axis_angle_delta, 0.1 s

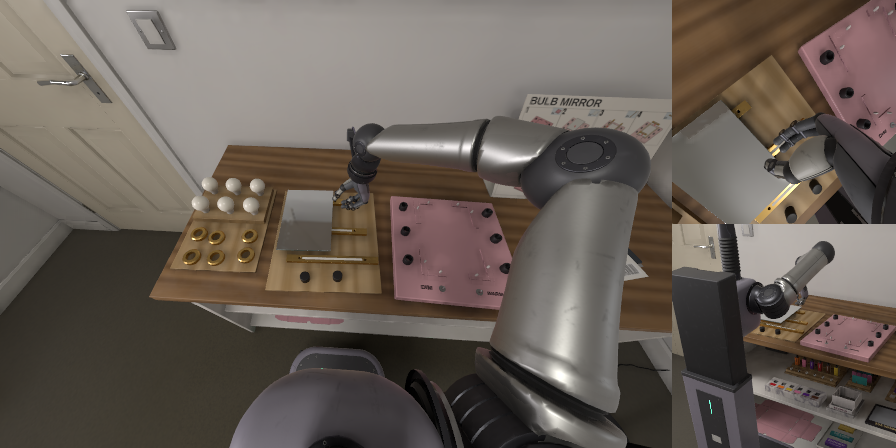R 512 14 114, -2 71 -71, 2 -71 -71, 20, tips 13 23 104, 20 56 105, 5 55 105, -8 34 56. Base. Head 3 56. Camera 122 3 581, 56 3 -83, 6 -100 0

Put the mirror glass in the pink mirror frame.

position: 0.0 1.0 -3.4; rotation: -0.41 0.06 0.91 0.1; gripper: 2.0; thumb: 0.0 0.0 0.0; index: 0.0 0.0 0.0; middle: 0.0 0.0 0.0; ring: 0.0 0.0 0.1
base: 0.0 0.0 0.0
